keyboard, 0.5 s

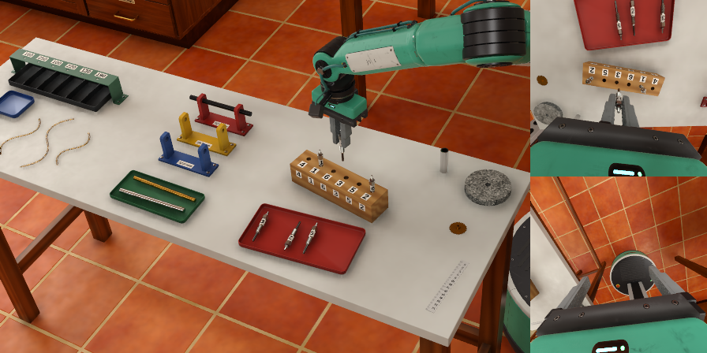R 294 1131 1857, 0 100 0, 65 0 76, 110. L 19 1233 1431, -1 100 0, -74 0 67, 12. Camera 1398, -8 68 73, 99 12 0

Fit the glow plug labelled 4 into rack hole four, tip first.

R> a1 L> a66 f4 w60 x12
